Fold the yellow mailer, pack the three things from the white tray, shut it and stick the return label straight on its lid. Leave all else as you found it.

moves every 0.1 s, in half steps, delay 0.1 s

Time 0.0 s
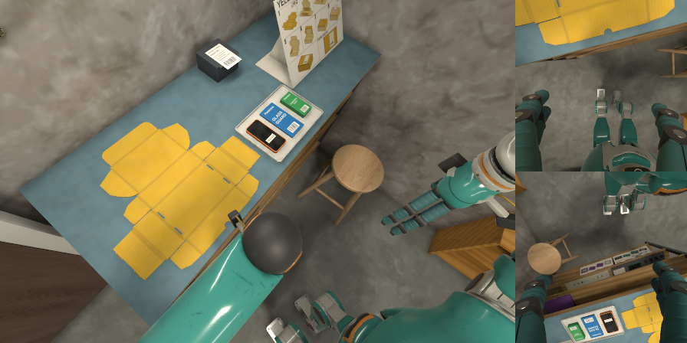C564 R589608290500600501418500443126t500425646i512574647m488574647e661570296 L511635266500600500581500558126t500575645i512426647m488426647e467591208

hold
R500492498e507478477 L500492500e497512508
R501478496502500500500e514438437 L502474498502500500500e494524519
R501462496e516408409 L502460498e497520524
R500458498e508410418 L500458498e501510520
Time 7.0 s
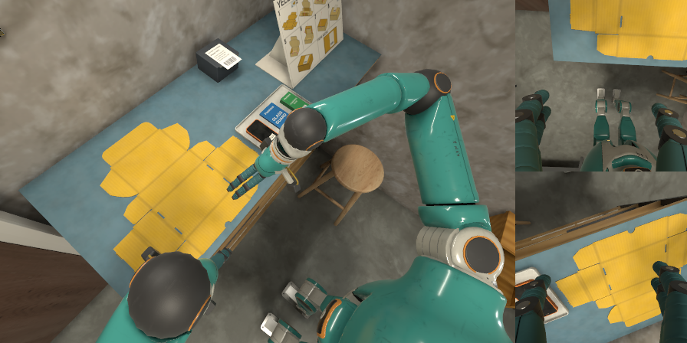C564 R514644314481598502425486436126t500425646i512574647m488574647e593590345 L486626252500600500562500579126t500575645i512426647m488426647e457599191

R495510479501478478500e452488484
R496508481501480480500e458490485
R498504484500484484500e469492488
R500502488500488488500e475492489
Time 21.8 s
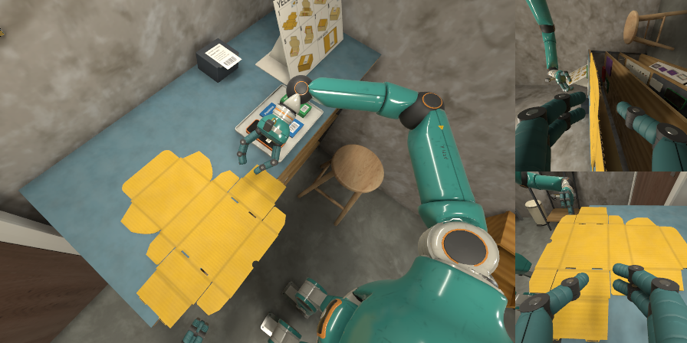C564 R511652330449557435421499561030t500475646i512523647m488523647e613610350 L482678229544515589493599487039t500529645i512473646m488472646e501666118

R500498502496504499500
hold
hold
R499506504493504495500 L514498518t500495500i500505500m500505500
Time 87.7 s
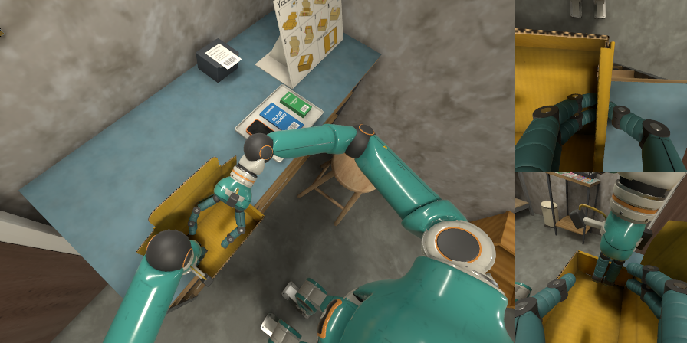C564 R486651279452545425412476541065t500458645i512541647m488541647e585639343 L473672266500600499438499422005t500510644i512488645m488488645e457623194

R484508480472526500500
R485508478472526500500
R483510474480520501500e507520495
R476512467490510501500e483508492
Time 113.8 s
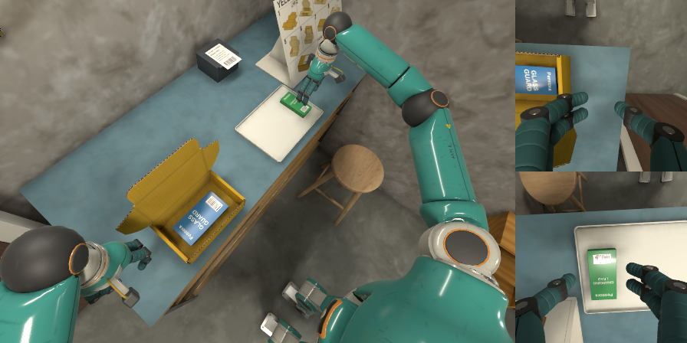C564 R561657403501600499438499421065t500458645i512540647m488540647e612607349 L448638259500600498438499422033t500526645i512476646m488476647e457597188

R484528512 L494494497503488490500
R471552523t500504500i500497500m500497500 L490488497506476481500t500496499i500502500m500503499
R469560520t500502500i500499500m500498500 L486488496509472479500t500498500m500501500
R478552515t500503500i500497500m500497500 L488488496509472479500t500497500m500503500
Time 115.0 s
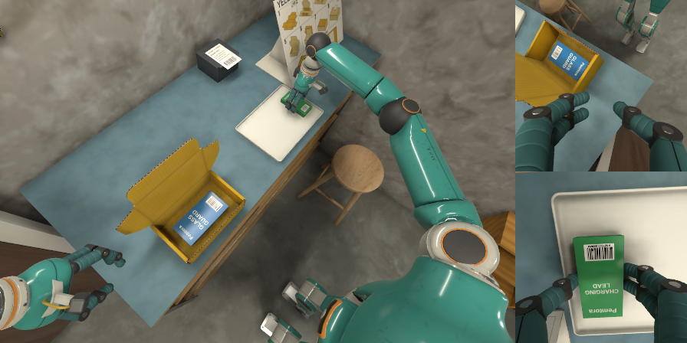C564 R555674407501600499438500421052t500465646i512534647m488534647e602616350 L443630258536590527495530405030t500524645i512477647m488477646e456601180

Rt500517496i500488498m500488498 L492490501509472477500
L492490503509472479500
R500494500i500487498m500487498 L493490507509474479500
R500484500 L493490509509474479500
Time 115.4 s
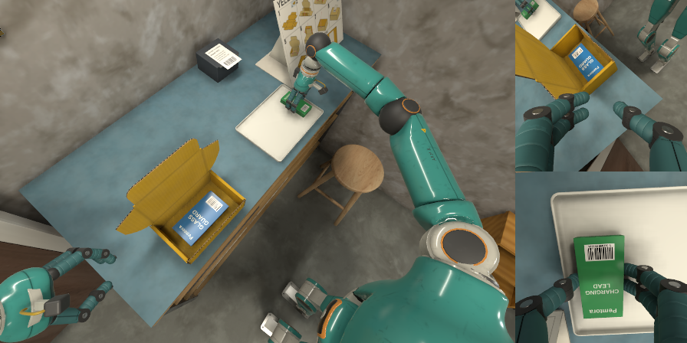C564 R555674407501600499438500421049t500467645i512533647m488533646e602616350 L441627259543580541521535409030t500524645i512477647m488477646e455603176

R500464500 L493492511509472479500e501504476
R499446496500498500500e502470500 L494492513509472479500
R489434476500486500500 L496490516509472479500
R476434453500474500500 L496490518511472479500
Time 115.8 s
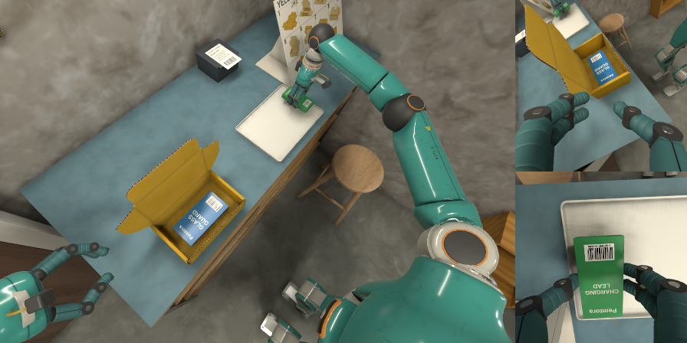C564 R554663405501600499442500419049t500467645i512533647m488533646e603610350 L440625262545570555545535418030t500524645i512477647m488477646e455605172

R465460429500470500500 L495496522509472479500
R458480416498470500500 L497494526509472479500
R457492410498470500500 L498494528511472479500
R455492410500468500500 L498494530511472479500
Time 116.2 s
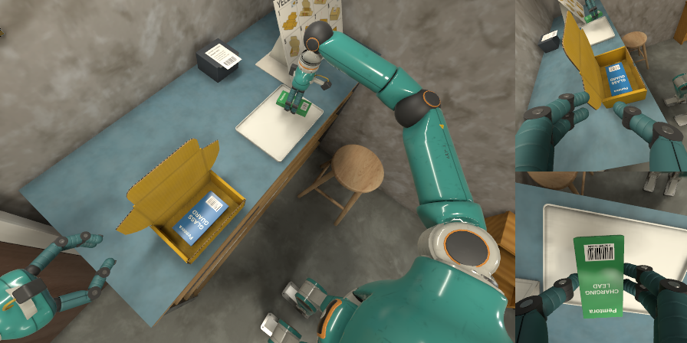C564 R545657388501600500462500408049t500467645i512533647m488533646e608608350 L439623268543559569566531432030t500524645i512477647m488477646e455608168

R453492407498468500500 L498494532509472477500
R453492409498470500500e484494500 L498496532509472479500
R453492411498470500500e478494499 L500496532509474479500
R455490410498468500500e474498499 L500494532509472479500
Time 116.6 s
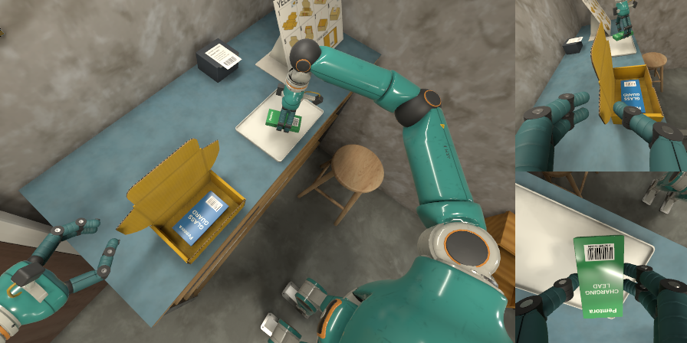C564 R535656368501600500485500401049t500467645i512533647m488533646e606607350 L438622275536547580583522450030t500524645i512477647m488477646e455610166

R455492410500468500500e470500498 L500494532511472479500
R455492410500470500500 L498494530510474481500
R455492410498470500500 L500500518506484487500
R453490411498470500500
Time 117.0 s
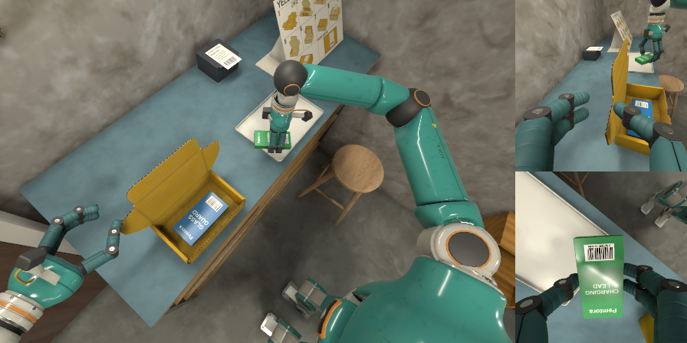C564 R525654348501600500509500400049t500467645i512533647m488533646e598607349 L438621281527538589593513466030t500524645i512477647m488477646e456612164

R451494413498470500500 L500500500
R446496415500470500500
R444498420500468502500e432500481
R441500426498468502500e432498477
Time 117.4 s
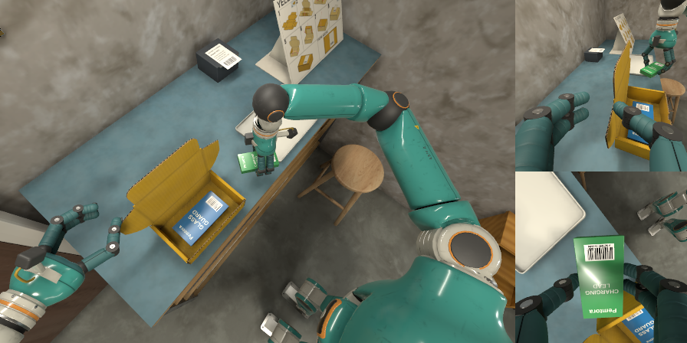C564 R513653330501600500532500405049t500467645i512533647m488533646e584608346 L438621281527538589593513466030t500524645i512477647m488477646e456612164

R438502432498470500500
R436502433500470500500
R434502433500468502500
R436504433500470502500
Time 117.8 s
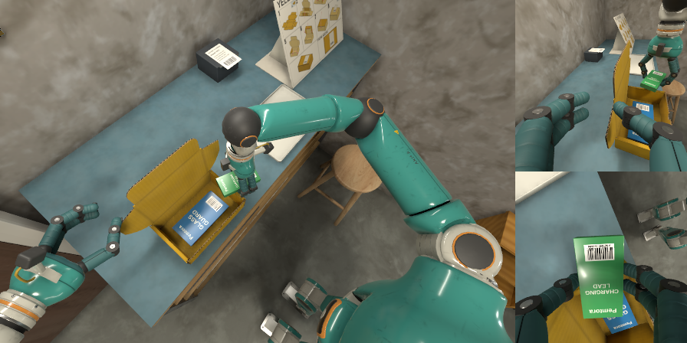C564 R499653315501600500553499415049t500467645i512533647m488533646e568609339 L438621281527538589593513466030t500524645i512477647m488477646e456612164

R436504433500470500500
R434504433500470500500
R434502433500468502500e433492441
R441504440500472502500e445490445
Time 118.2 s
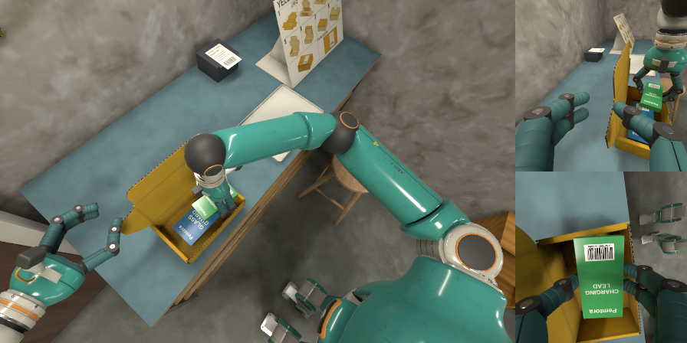C564 R485654300502600500571499430049t500467645i512533647m488533646e552609327 L438621281527538589593513466030t500524645i512477647m488477646e456612164

R465502461500482502500
R488502486
hold
hold
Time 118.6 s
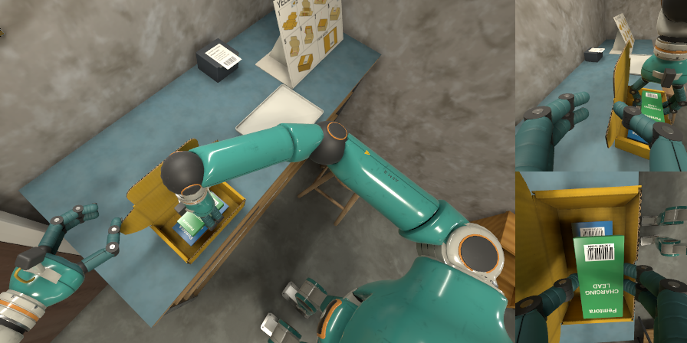C564 R480654295501600500577499436049t500467645i512533647m488533646e548608322 L438621281527538589593513466030t500524645i512477647m488477646e456612164

R493526507t500519496i500485497m500486497 L518500516500498502500t500497500i500505499m500504500
R486552512t500524493i500481495m500481495 L534498535t500496500
R491562511t500525492i500480495m500480495 L539498541t500496500m500505500
R497556506t500526492i500479495m500479495 L539498539502498500500m500501500
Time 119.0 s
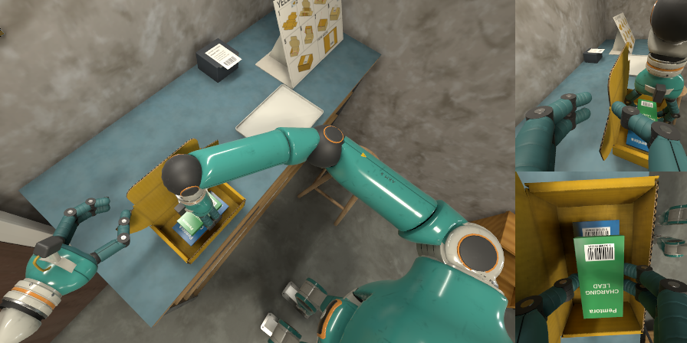C564 R478663297501600500577499436048t500467645i512532646m488532646e547613322 L444620287526538589593513467023t500521645i512481646m488480646e455611167

R500544500 L541500540502498502500t500493498i500506499m500505499e497490520
R500528498 L538498537502498502500t500499500i500501500m500501500e500482516
R500512500 L524498521t500495499i500504499m500505499e501488508
Lt500502502i500498501m500499501e500498502
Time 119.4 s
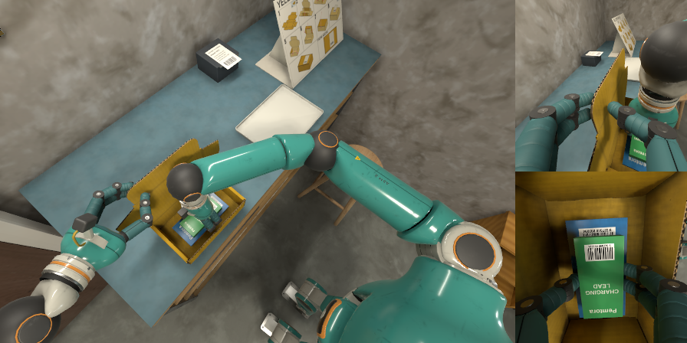C564 R478670297501600500577499436048t500467645i512532646m488532646e548616322 L451620294524537590594515468017t500517645i512484646m488483646e455609170

Lt500502501
R500500500t500519495i500484497m500484497 L498500500t500498501i500502501m500502501
Rt500507499i500495499m500495499 Lt500495500i500505500m500505500
Rt500499500i500501500m500501500
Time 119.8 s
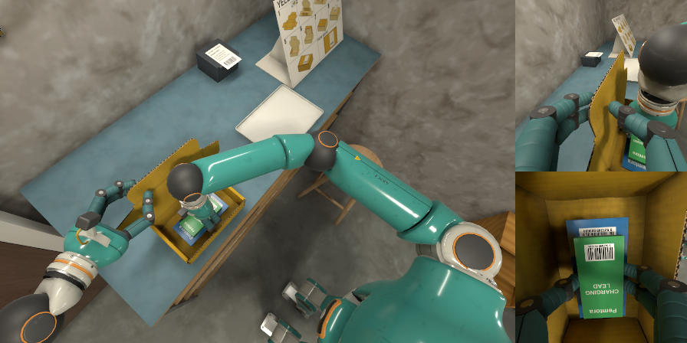C564 R478670297501600500577499436049t500467645i512533647m488533647e548617322 L451620294524537590594515468014t500516646i512485647m488485647e455609170

Rt500498500i500502500m500502500 Lt500495500i500505500m500506500
Rt500497500i500503500m500503500 Lt500495500i500505500m500505500
Rt500497500i500504500m500504500 Lt500495500i500505500m500505500
Rt500497500 Lt500495500i500505500m500506500
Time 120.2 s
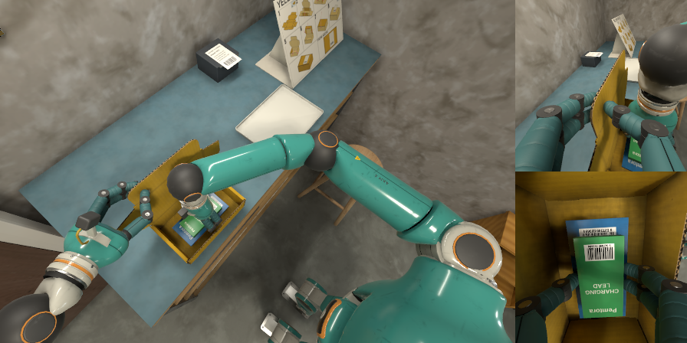C564 R478670297501600500577499436055t500464645i512536647m488536647e548617322 L451620294524537590594515468003t500510646i512490647m488490647e455609170

Rt500497500i500502500m500502500 Lt500499500i500501500m500501500
Lt500491495i500507496m500507496
Lt500482490i500514493m500514493
Lt500477486i500519490m500518490
R500496500 Li500518491
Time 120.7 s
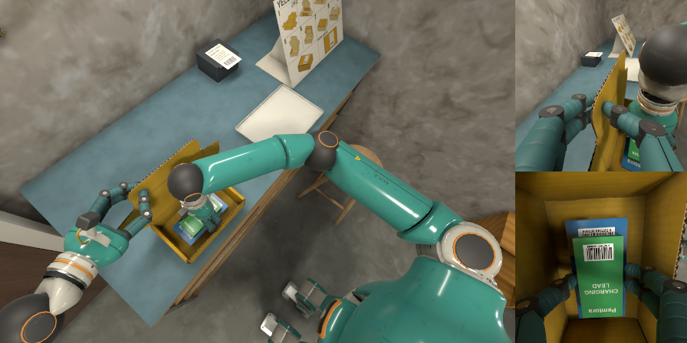C564 R478670297501600500577499436059t500461645i512538647m488538646e548617322 L451620294524537590594515468000t500508645i512492646m488492646e455609170

R500492500 Lt500479488m500518491
R500476500
R500458500
R500440500
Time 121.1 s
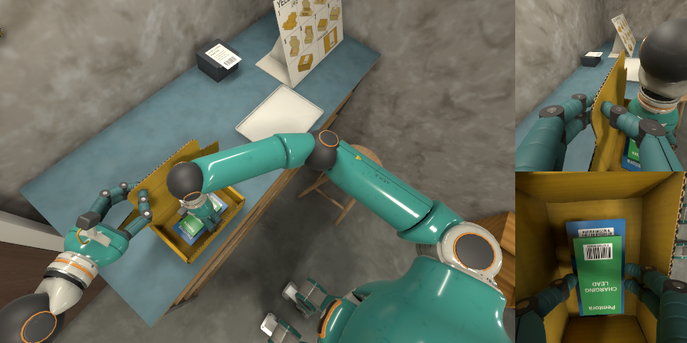C564 R478666297501600500577499436060t500461645i512538647m488538646e548614322 L451620294524537590594515468000t500507644i512492646m488493646e455609170

R506430503t500504500i500496500m500496500
R532434520t500512500i500488500m500488500e523460523
R557448540t500512500i500488500 L500500500502500502500
R569460559500498500500t500512500i500489500m500489500 L504500499509502511500
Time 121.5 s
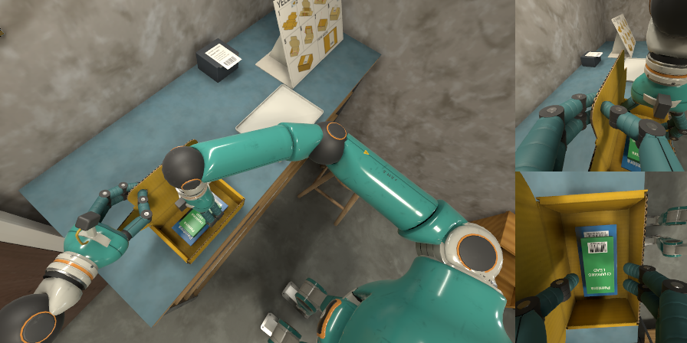C564 R482652300501600501577500436047t500467646i512532647m488532647e553607327 L451620294524537590594515468000t500507644i512492646m488493646e455609170

R572472570t500506499i500495499m500495499e573478558 L506502497517504522500
R569474575t500503500i500497500m500497500e578468552 L507502495523506527500
R567474575t500505499i500496499m500496499e575474544 L507502495523506529500
R569474575t500512497i500491498m500491498e576486540 L505504495523506529500i500519490m500516492
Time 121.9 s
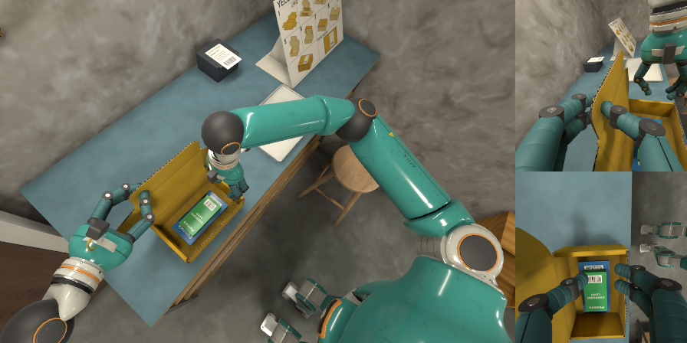C564 R498646315501600500577500436032t500475645i512524646m488524646e570602339 L452621293522529593589534469000t500507644i512491647m488494646e455614166

R564476571500502500500t500502500i500498500m500499500e572492533 L504504497523506527500
R532480552491504509500t500497501i500502501e556498523 L506506497523508527500i500521489
R500482534482504518500 L507506495521508529500
R487484527477506521500t500496501m500502501 L505506495520508531500
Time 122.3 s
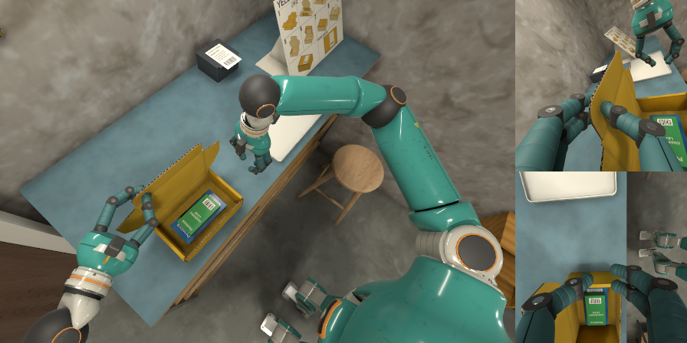C564 R508640328495600496576501435026t500479645i512521646m488522646e583601344 L454621292522518596577557472000t500507644i512490647m488495645e456623164

R487486525477508521500i500501500 L507506495520508531500i500523488m500514493
R487484525477508523500 L507506495520508531500
R485484524477506523500 L507508495518506533500
R485484524477506523500 L506510497518506533500
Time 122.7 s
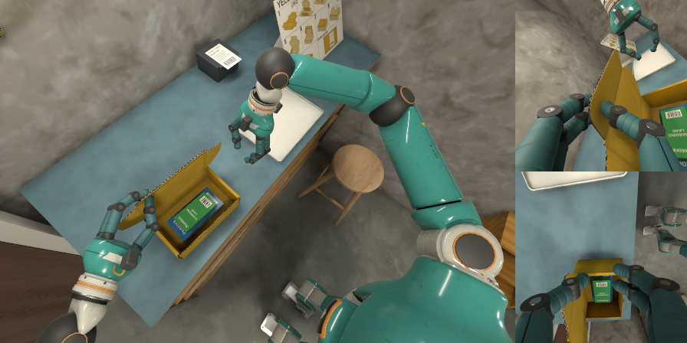C564 R504637333478595479572501431029t500476645i512523646m488523647e589605347 L455622291524510597561576478000t500507644i512489647m488495645e458633163

R487484527477506523500 L504510497518506533500
R487484527477508523500 L504510499518506533500t500480489m500512494
R487484525477508523500 L504512499518506535500
R485486524477506523500 L502512498518504535500
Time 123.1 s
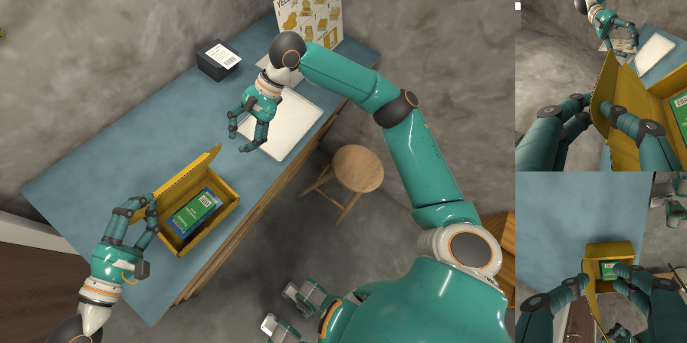C564 R501633339461585465568501427029t500476645i512523646m488523647e594609348 L456624290526503596540590486000t500507644i512489647m488496645e460644165

R485486524477506523500 L502512498516502534500e509532505
R487486525479508524500 L502512498516502534500e509528505
R487486523479508522500 L502512498516502534500
R492490515486504514500 L500512500516500534500
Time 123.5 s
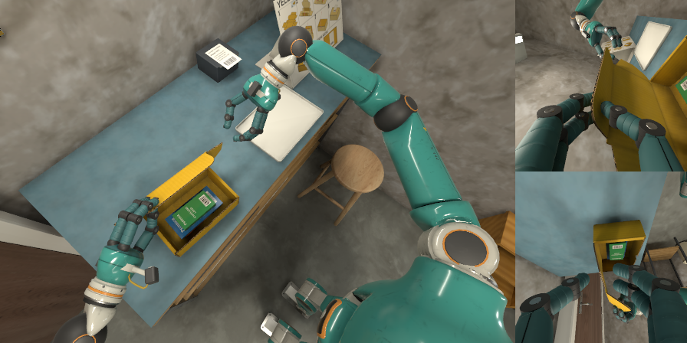C564 R498630343445570454564501423030t500476645i512523646m488523647e597614349 L457626289529498596517599497000t500507644i512489647m488496645e463651166

L500514502516500534500
L500512502516500534500
L500512500516500534500
L498512502518498535500
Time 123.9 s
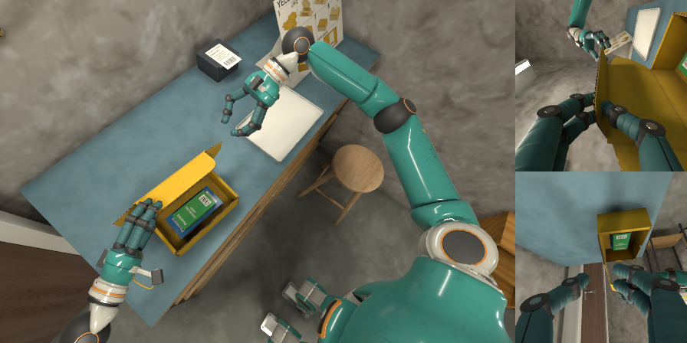C564 R497629344442565452564500423030t500476645i512523646m488523647e598615349 L457629289530494595492599509000t500508645i512490646m488496645e467659169

L498510504518498533500
L498510502520498531500t500479488i500524488m500510495
L498510502523498529500
L496510503523500529500e523528525
